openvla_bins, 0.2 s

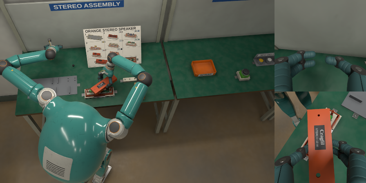R -234 -59 1774, -32 69 65, -68 -65 35, 52, tips 0 -34 145, 12 35 147, -12 35 147. L -626 -341 1873, -19 -39 90, 98 -15 14, 21, tips 0 20 129, 12 -18 131, -12 -19 131. Base. Camera 1591, 5 -51 -86

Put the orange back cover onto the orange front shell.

121 133 125 127 143 152 75 128 128 128 128 128 128 128 128 128 128 128 128 128 128 128 42 128 128 128 128 128 128 128 128 128 128 128 128
